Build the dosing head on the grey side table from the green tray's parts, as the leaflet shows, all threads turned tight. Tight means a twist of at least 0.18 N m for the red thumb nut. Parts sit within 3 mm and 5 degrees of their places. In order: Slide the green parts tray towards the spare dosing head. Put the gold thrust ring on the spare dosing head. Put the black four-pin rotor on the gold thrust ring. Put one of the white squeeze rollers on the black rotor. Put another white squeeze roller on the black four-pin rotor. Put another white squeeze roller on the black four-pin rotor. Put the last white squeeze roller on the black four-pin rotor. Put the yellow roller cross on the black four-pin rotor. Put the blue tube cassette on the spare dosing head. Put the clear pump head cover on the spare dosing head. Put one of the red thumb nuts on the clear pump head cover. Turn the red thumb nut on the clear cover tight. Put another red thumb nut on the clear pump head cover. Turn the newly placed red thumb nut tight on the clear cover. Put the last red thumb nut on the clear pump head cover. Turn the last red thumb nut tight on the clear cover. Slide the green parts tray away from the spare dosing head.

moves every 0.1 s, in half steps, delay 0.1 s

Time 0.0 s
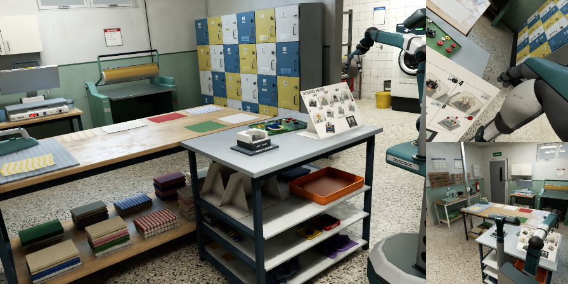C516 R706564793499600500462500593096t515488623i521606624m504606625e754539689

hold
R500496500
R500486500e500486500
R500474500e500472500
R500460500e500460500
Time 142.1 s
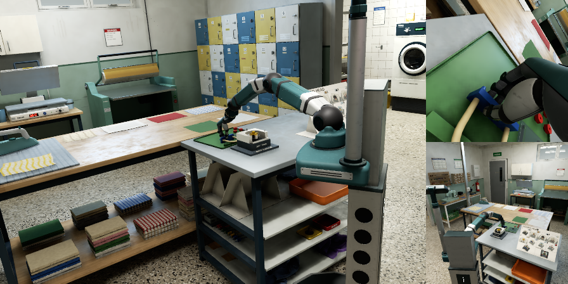C516 R506641754510599509434500575009t515535625i524559626m506559626e566554662

R500500500t502523491i498492497m499490495
R500486500t502520492
R500468500t502520492i499490496m500490495
R500446500
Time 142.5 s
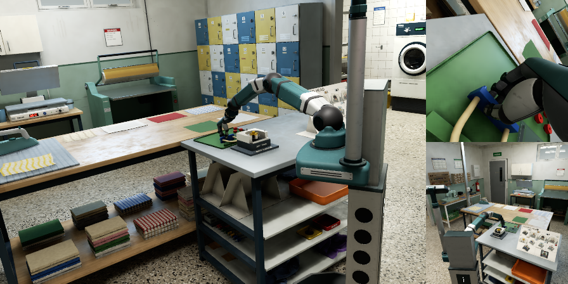C516 R506640754510599508434500575007t515537624i523559625m506558625e566554661

R500430500i498491496
R504408500496504502500
R508398496492510502500
R518406492484522508500t501520492
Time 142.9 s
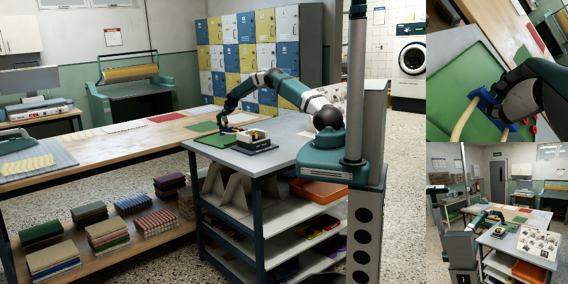C516 R506626754509599508434500575007t516537624i523559625m507558625e567547659

R526424488474536510500t501521491i499490497m499489495
R534450484468546512500t502522491
R534472482466550512500
R536490480468552512500
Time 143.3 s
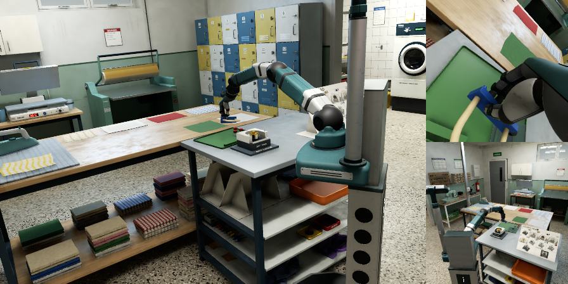C516 R510610751502600490453510588006t516537624i524559625m507558625e571542657

R536498480470552510500t501520492
R536502480470552508500
R536502478470554506500t501519492i498491496m498490495
R536504478472554504500
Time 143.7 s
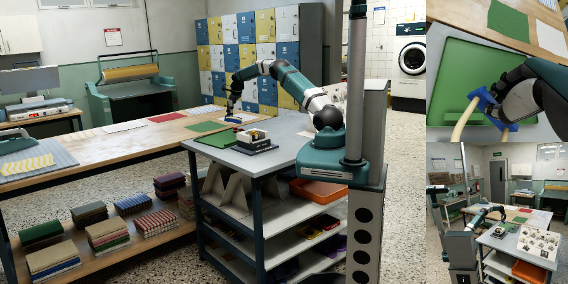C516 R517609746487595470486528595006t516537624i524559625m507558625e573539657

R536504478472554504500
R536504476474554502500t502521492
R534502476474556500500t502523490i498489496m500489494
R534502474474556498500t502524490m500488494
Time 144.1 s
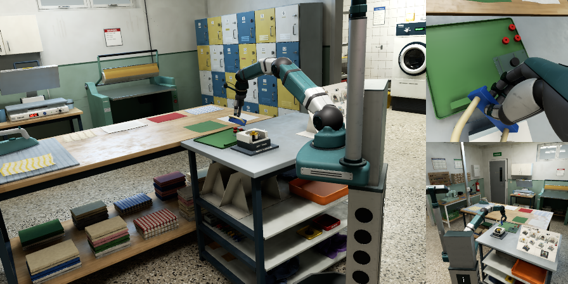C516 R523610741471587461522546586007t515537624i523559625m506558625e576537657

R534502474476556496500
R534502474478556496500
R534502472478556494500
R532502470478556490500
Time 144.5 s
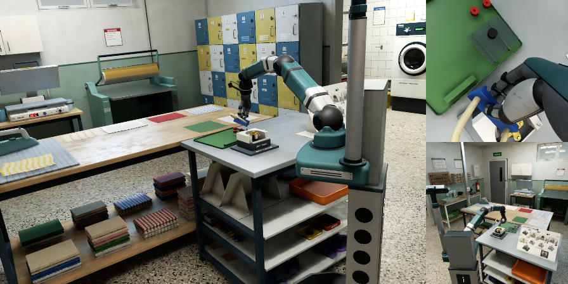C516 R530610735456581462553558561006t515537624i523559625m506558625e578535656

R532502470478556488500
R530500470480556488500
R530500470482556486500
R530500468482556482500
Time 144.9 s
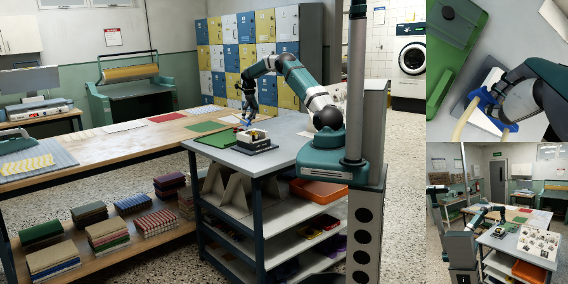C516 R536610730448580470576560526006t515537624i523559625m506558625e580533655

R528502468482554480500
R526502468482554478500
R526500468484554476500
R526500468486554474500
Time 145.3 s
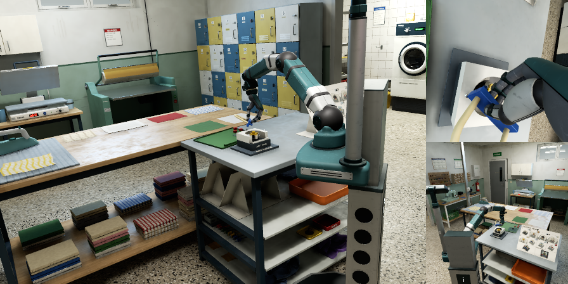C516 R542611724449584481586549486006t515537624i523559625m506558625e580532655

R526500466486552472500
R524500466486550470500
R522500468488550468500
R520500470490548468500t501523490
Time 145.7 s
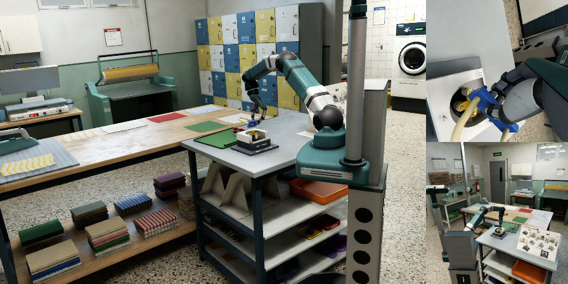C516 R548611717461591490581529450006t515537624i523559625m506558625e580532655

R520500470490544468500
R518500474492536470500
R514500478494530474500
R510500484496522480500
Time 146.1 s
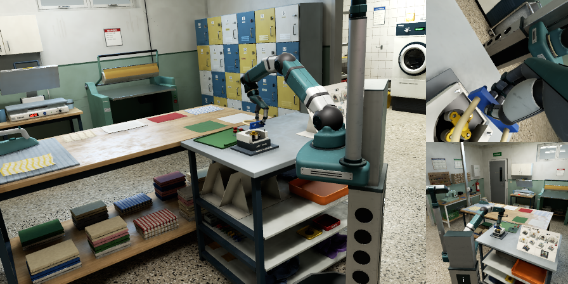C516 R553611711480598494566509425006t515537624i523559625m506558625e579533656

R508500488496516486500
R504500494498508492500
hold
hold
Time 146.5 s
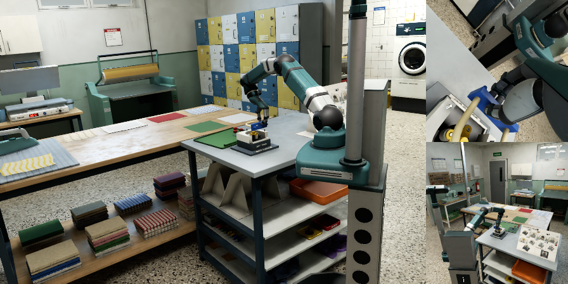C516 R555611709490599493556500417006t515537624i523559625m506558625e578534656

R502514502498498502500
R502528506498496504500
R502532506498496504500
R502524504500496504500
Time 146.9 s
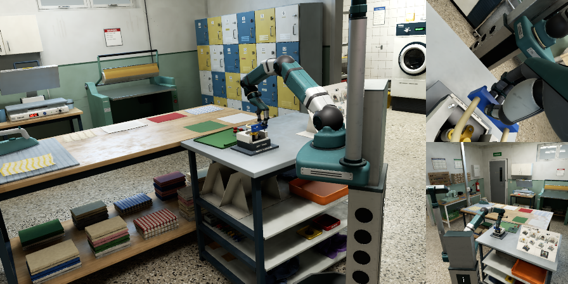C516 R555614709490599492557500418006t515537624i523559625m506558625e578536657

R502514500
hold
R500500500
hold
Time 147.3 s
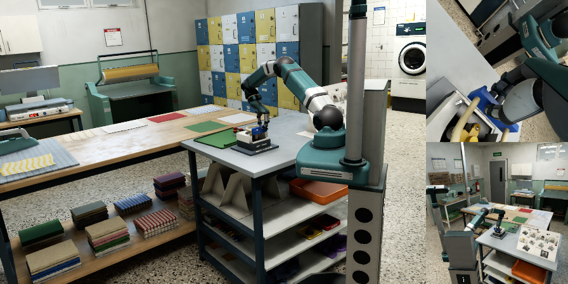C516 R556618709488599492559501419006t515537624i523559625m506558625e578537658

hold
R500504500
R500510500
R502514500500498502500
R502516502
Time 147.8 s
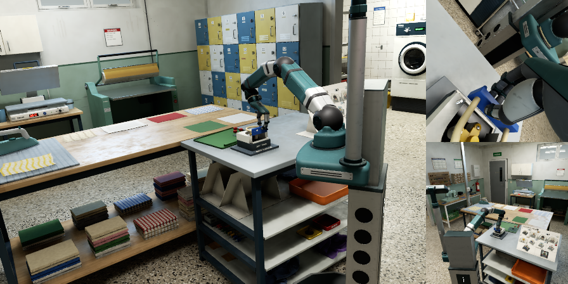C516 R556619709488599492559501419006t515537624i523559625m506558625e578537658

R500516502502500502500
R498516502
R498516502502500502500
R498518502502500502500
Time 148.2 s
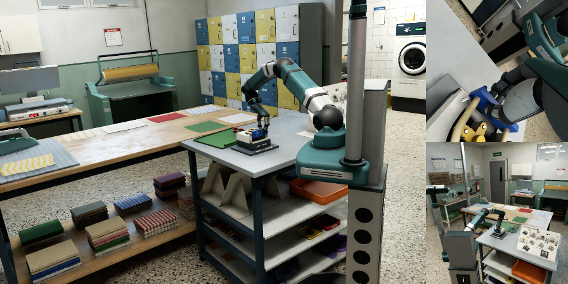C516 R556622710487599493559502420006t515537624i523559625m506558625e578538659

R498518500504500502500
R496516498
R496514498
R498514500502500500500t500523490i499490496
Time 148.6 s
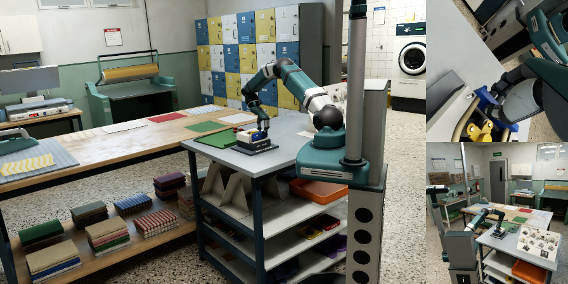C516 R555626710486599495560504420006t515537624i523559625m506558625e577538659

R502510504
R504504504500500500500
R504502504498500500500
R504502504
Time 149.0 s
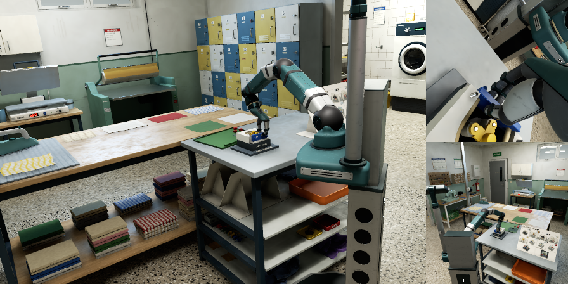C516 R555628710486599495559504420006t515537624i524559625m506558625e577539659

R504502504
R502502502
R498502500
R496502498
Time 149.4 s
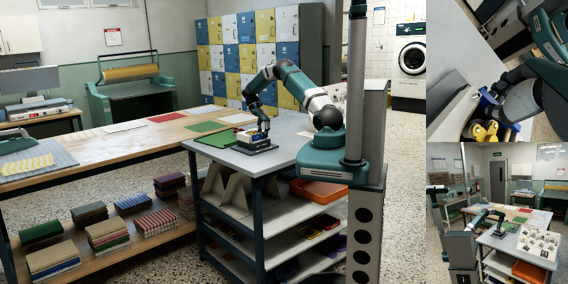C516 R556628710486599494559504420006t514537624i524559624m506558625e578540660

hold
R498500500
hold
hold
Rt500512496i499495499m500494498
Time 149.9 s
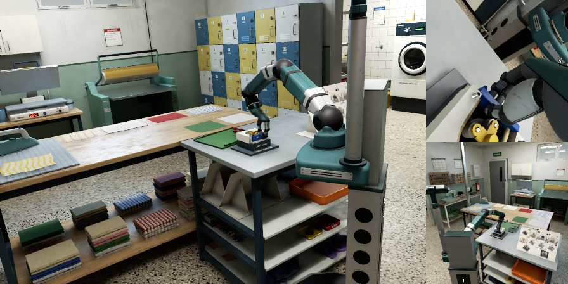C516 R555628710486599494559504420006t514537624i524559624m506558625e577540660

Rt499500500i500499500m500499500
Rt500498500i500502500m500502500
Rt500497500i500504500m500504500
hold
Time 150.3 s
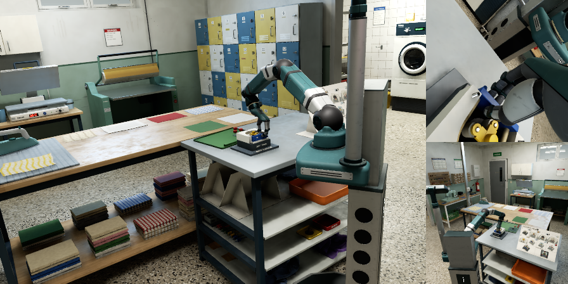C516 R555628710486599494559504420011t514535624i524561625m506560625e577540660

hold
Rt500497500i500499500
Ri500499500
Rt501498500m500501500
Ri500501500
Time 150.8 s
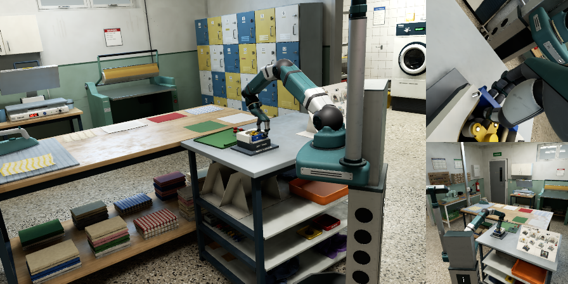C516 R555628710486599494559504420016t514532624i524562625m507562625e577540660

hold
hold
R500484500
R500464502500498502500
R504448510502492510500
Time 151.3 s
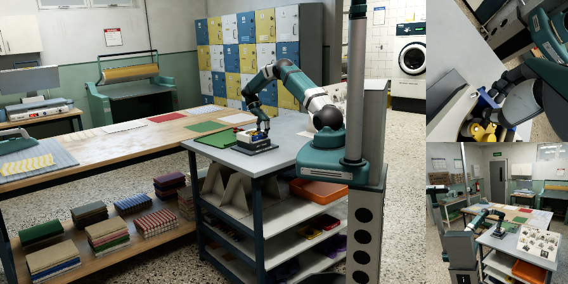C516 R555626710486599495560504420017t515531624i524563625m507563625e577539659

R508444518504482518500
R514458532508470530500
R518478542510460536500
R520494546514454538500
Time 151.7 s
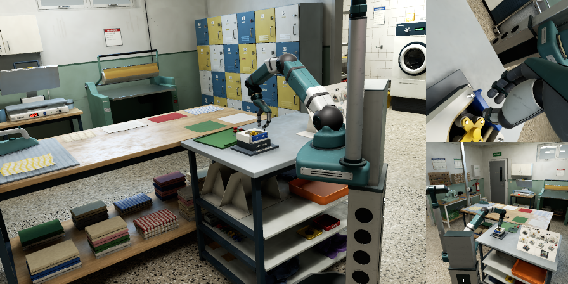C516 R557617715471596495570517431017t515531624i524563625m507563625e581534657

R520502546516452536500
R520506546518450532500
R520508548518450528500
R520508548520448526500
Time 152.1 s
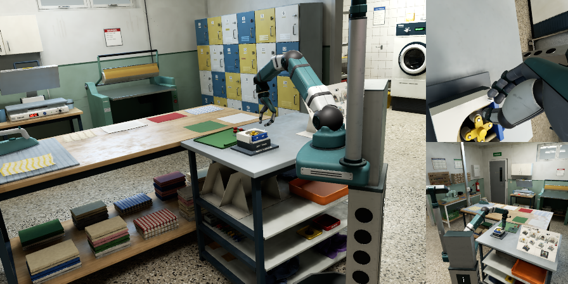C516 R560617725451587491582542461017t515531624i524563625m507563625e587531657

R520508546522446522500
R520506546524446520500
R520508546524446516500
R520508546524446512500
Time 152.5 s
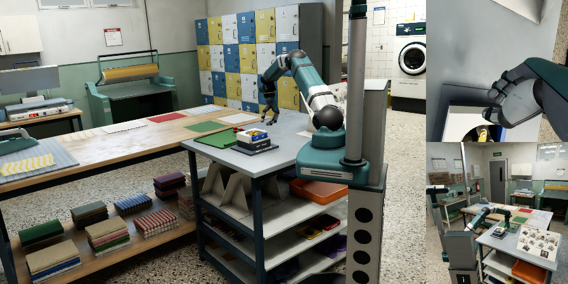C516 R564618735443580483581558501017t515531624i524563625m507563625e591530658

R522506546526444510500
R522504546526444506500
R524504544526444502500
R522506544528446500500
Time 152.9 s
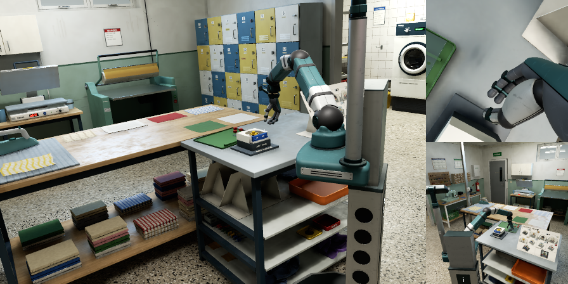C516 R569619744447581474569559542017t515531624i524563625m507563625e595531659

R522504542528446496500
R524504542528446494500
R524504540528446490500
R524506540528446488500
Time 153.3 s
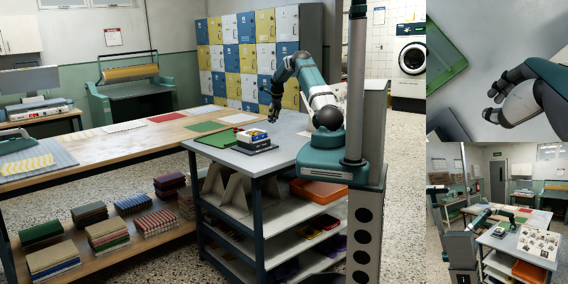C516 R574621753460587472547546576017t515531624i524563625m507563625e597532661

R526504538528446484500
R526504538528448482500
R524504538528450480500
R526504536528450478500
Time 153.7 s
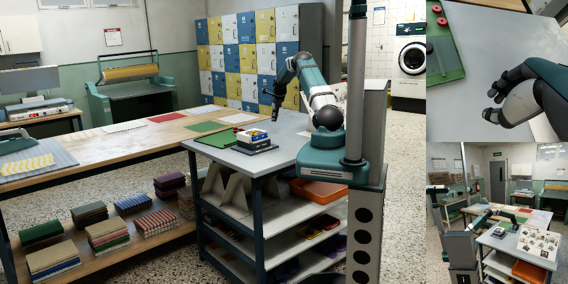C516 R580622761480596479517525595017t515531624i524563625m507563625e599534662

R526504534526452476500
R526504530524458476500
R522506526522464478500
R518504520518472480500
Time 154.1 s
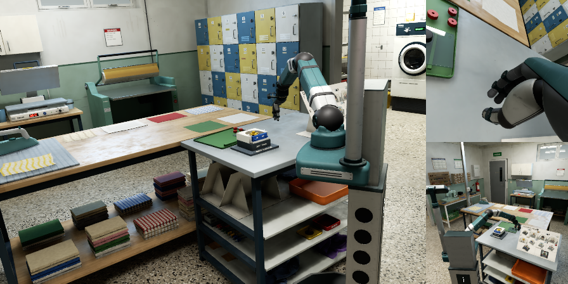C516 R586623769502600494488507599017t515531624i524563625m507563625e601535663

R514502514514478484500
R508502508508488492500
hold
hold
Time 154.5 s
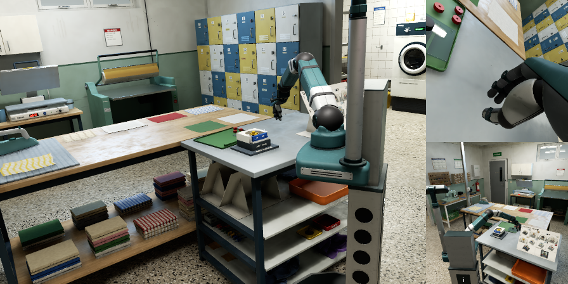C516 R589623772511599503475500597017t515531624i524563625m507563625e601535663

R500500500500500500500
hold
B500500504
B499500510
B498500518
B497500526
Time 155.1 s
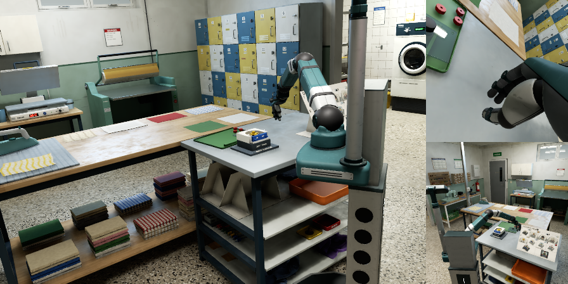C516 R587623771511599503474500597017t515531624i524563625m507563625e601535663

R498498498 B496500533
B495500540
B494500546
R500500500 B494500553
